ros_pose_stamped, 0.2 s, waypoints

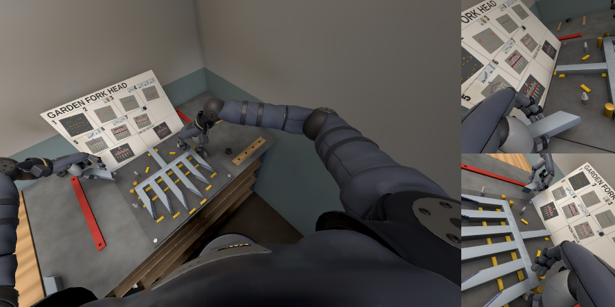R 521 38 963, 0 0 -100, 34 94 0, 31, tips 15 24 124, 24 70 126, 7 70 125, -10 40 66, -21 39 60. L 514 414 938, -11 -23 -97, -92 40 1, 19, tips 15 -30 124, 24 -64 126, 7 -64 125, -10 -42 56, -22 -42 51. Base. Head -14 56. Camera 119 -17 1478, 54 -14 -83, -25 -97 0
right_pose: {position: {x: 0.5206, y: 0.0384, z: 0.9632}, orientation: {x: 0.175, y: 0.985, z: -0.002, w: 0.000}}
right_gripper: {position: 0.0313}
right_thumb: {thumb_x: 0.0151, thumb_y: 0.0238, thumb_z: 0.1242}
right_index: {index_x: 0.0241, index_y: 0.0703, index_z: 0.1258}
right_middle: {middle_x: 0.0066, middle_y: 0.0698, middle_z: 0.1253}
right_ring: {ring_x: -0.0100, ring_y: 0.0400, ring_z: 0.0659}
right_little: {little_x: -0.0215, little_y: 0.0390, little_z: 0.0597}
left_pose: {position: {x: 0.5137, y: 0.4139, z: 0.9384}, orientation: {x: 0.542, y: -0.831, z: 0.067, w: 0.109}}
left_gripper: {position: 0.0195}
left_thumb: {thumb_x: 0.0147, thumb_y: -0.0297, thumb_z: 0.1239}
left_index: {index_x: 0.0236, index_y: -0.0638, index_z: 0.1256}
left_middle: {middle_x: 0.0067, middle_y: -0.0644, middle_z: 0.1250}
left_ring: {ring_x: -0.0104, ring_y: -0.0420, ring_z: 0.0563}
left_little: {little_x: -0.0218, little_y: -0.0415, little_z: 0.0508}
base: {forward: 0.0000, left: 0.0000, turn_left: 0.000}
head: {pan: -0.252, tilt: 0.978}

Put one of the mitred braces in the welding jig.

right_pose: {position: {x: 0.5207, y: 0.0382, z: 0.9631}, orientation: {x: 0.174, y: 0.985, z: -0.001, w: 0.000}}
right_thumb: {thumb_x: 0.0150, thumb_y: 0.0238, thumb_z: 0.1242}
right_index: {index_x: 0.0241, index_y: 0.0705, index_z: 0.1258}
right_middle: {middle_x: 0.0067, middle_y: 0.0704, middle_z: 0.1252}
right_ring: {ring_x: -0.0100, ring_y: 0.0400, ring_z: 0.0660}
right_little: {little_x: -0.0209, little_y: 0.0390, little_z: 0.0592}
left_pose: {position: {x: 0.5149, y: 0.3790, z: 0.9423}, orientation: {x: 0.409, y: -0.903, z: 0.053, w: 0.121}}
left_gripper: {position: 0.0050}
left_thumb: {thumb_x: 0.0170, thumb_y: -0.0520, thumb_z: 0.1166}
left_index: {index_x: 0.0218, index_y: -0.0510, index_z: 0.1216}
left_middle: {middle_x: 0.0061, middle_y: -0.0543, middle_z: 0.1211}
left_ring: {ring_x: -0.0106, ring_y: -0.0422, ring_z: 0.0562}
left_little: {little_x: -0.0211, little_y: -0.0407, little_z: 0.0512}
